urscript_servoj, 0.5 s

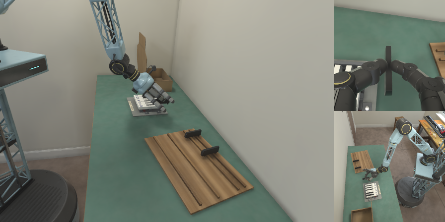R joints -14 45 19 122 17 -38 63, 715 354 119, 70 32 -64, 47 -88 7, 3, tips 0 -15 175, 30 98 175, 0 11 177, -30 95 177. Torso joints 579. Base. Camera 879 -593 555, -12 87 -47, 98 18 10
servoj([-0.2368, 0.7929, 0.3306, 2.1294, 0.2905, -0.6675, 1.0910])
rq_move(250)
set_thumb([0.000, -0.015, 0.175])
set_index([0.030, 0.098, 0.175])
set_middle([0.000, 0.011, 0.177])
set_ring([-0.030, 0.095, 0.177])
set_torso([0.579])
set_base([0.000, 0.000, 0.0000])

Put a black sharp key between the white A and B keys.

servoj([-0.3917, 0.8470, 0.3230, 2.1396, 0.4426, -0.7729, 1.0980])
rq_move(255)
set_thumb([0.000, 0.001, 0.167])
set_index([0.030, 0.099, 0.175])
set_middle([0.000, -0.016, 0.163])
set_ring([-0.030, 0.094, 0.177])
set_base([0.000, 0.000, 0.0003])
